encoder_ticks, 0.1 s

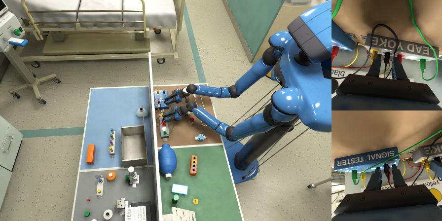R joints -15 14 86 5 -48 -6, 675 -42 58, 74 26 -61, -33 94 0, 32. L joints -22 12 89 -36 -63 47, 647 113 60, 74 26 -61, -34 94 0, 32. Torso joints 704. Base. Camera 502 883 1338, 10 -55 -83, -97 -25 4
1878,2209,3026,2103,1500,1982,32,1799,2189,3060,1638,1335,2585,32,704,0,0,2048

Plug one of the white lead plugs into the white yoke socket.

1878,2205,3036,2102,1494,1983,32,1794,2183,3073,1637,1325,2583,32,703,0,0,2048
